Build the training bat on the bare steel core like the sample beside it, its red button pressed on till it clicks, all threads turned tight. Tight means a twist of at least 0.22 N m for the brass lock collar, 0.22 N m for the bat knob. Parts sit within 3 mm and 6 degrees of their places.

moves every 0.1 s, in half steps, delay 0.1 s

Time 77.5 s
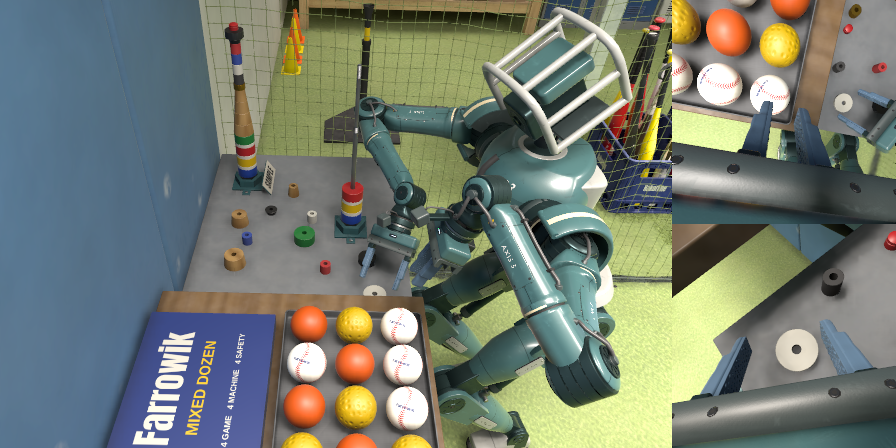C542 R534743470467571437412501547074e531692576 L543687422458591500501500600024e596672363

hold
R494506503
R487516505
R490536503
R496550502
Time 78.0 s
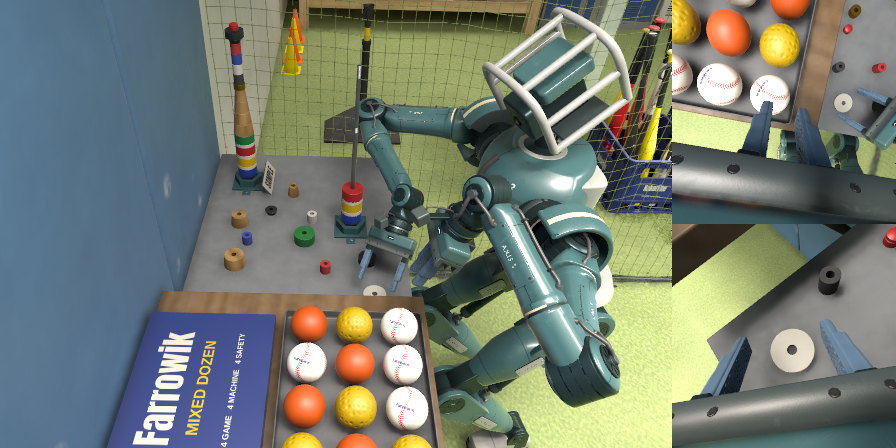C542 R532746471467571437412500547074e531693577 L543687422458591500501500600024e596672363

R500548500e504530498
R500536500
R500520500500500502500
hold
hold
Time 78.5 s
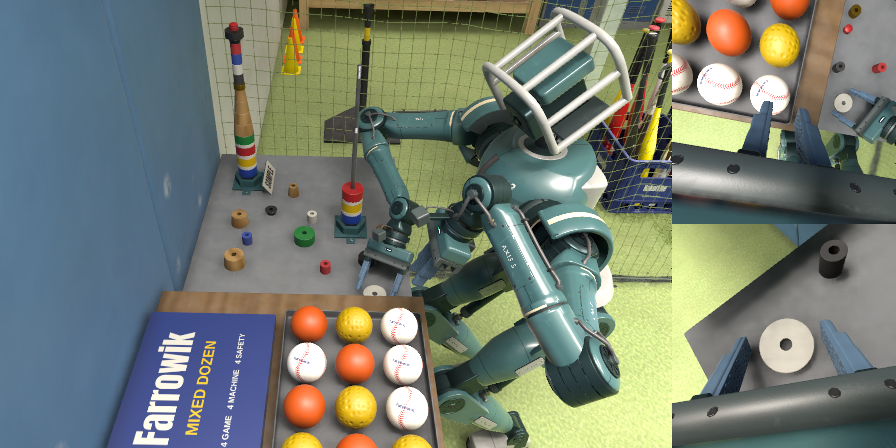C542 R532755471467571437412500547074e532700577 L543687422458591500501500600024e596672363

R500498500500500500467
hold
hold
hold
hold
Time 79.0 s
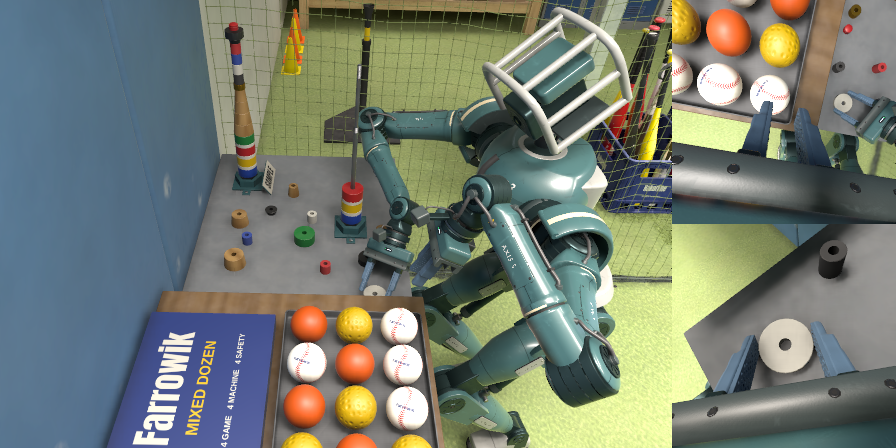C542 R532755471467570437412500547056e532700577 L543687422458591500501500600024e596672363

hold
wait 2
R500486500
R502468500
R502440502e494456503
R502418504500498500500e493434507
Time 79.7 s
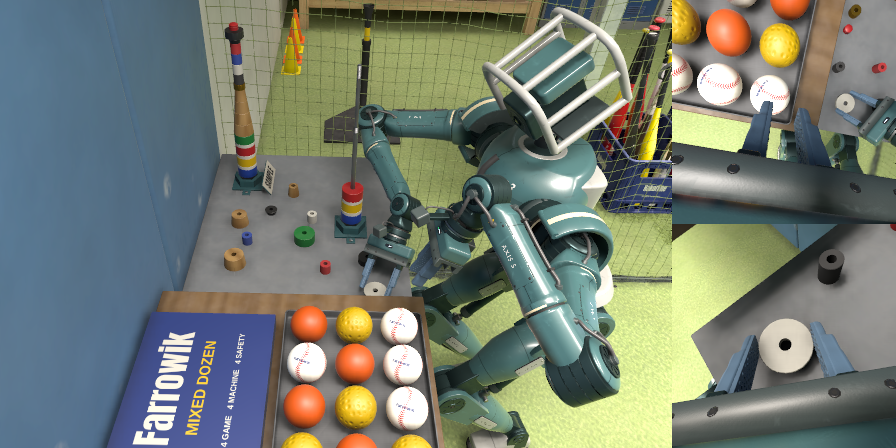C542 R532751471467571437412500547055e532698577 L543687422458591500501500600024e596672363

R503402506e497424510
R507394511500496500500e504420516 Le502494500
R509388515500496500500e512414523
R508392517500494498500
R508392519500492498500
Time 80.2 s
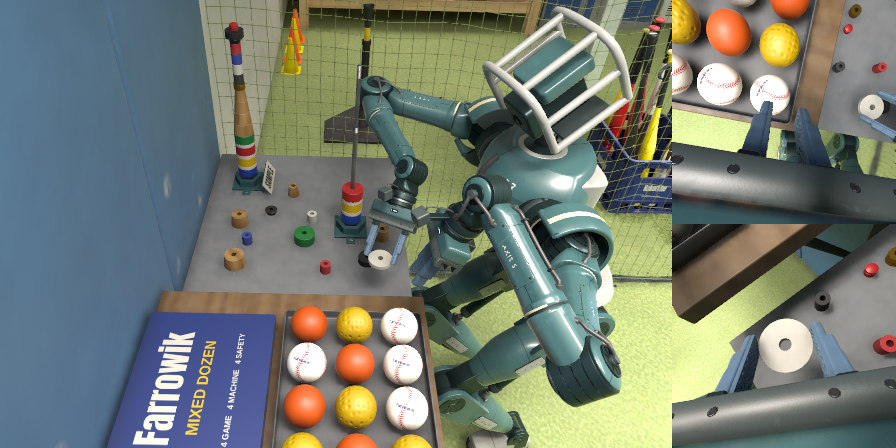C542 R533724474468571437410500544055e532679581 L543687422458591500501500600024e596672363

R510392521500492500500
R510394525500492500500e535440537
R509396527500490500500e537450538
R509394531500488498500e538460540
R507396533500488498500
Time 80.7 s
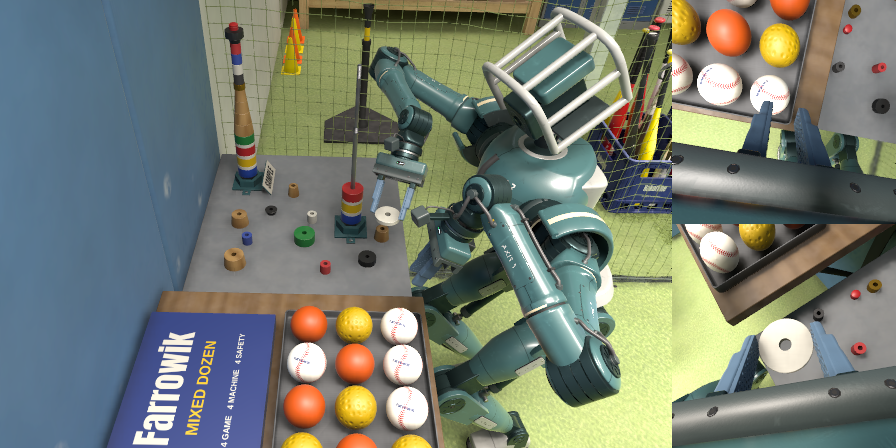C542 R536696480474571434407500537055e541663590 L543687422458591500501500600024e596672363

R505396537500488500500
R504398541500488500500
R502402544500486498500
R498402546500486498500
R495404550500486500500
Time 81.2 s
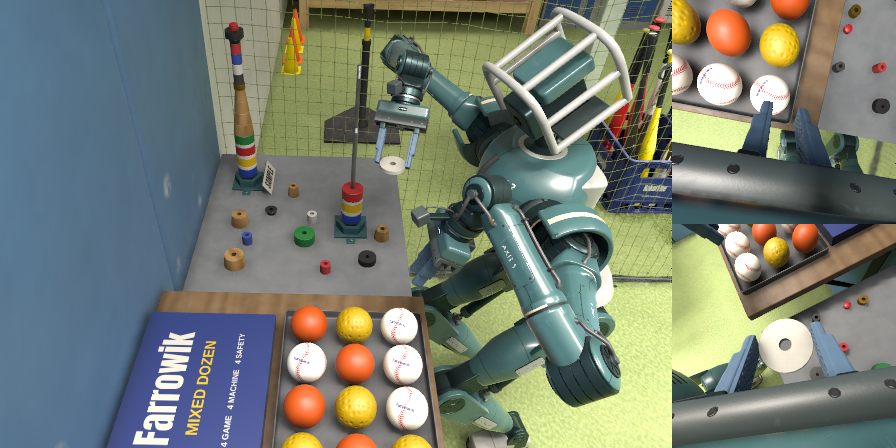C542 R537672490481571432404500527055e549658598 L543687422458591500501500600024e596672363

R493406554500486500500
R488410559500488500500e515488509
R482412563500488500500e516482505
R477418568500488500500
R473424572500490500500
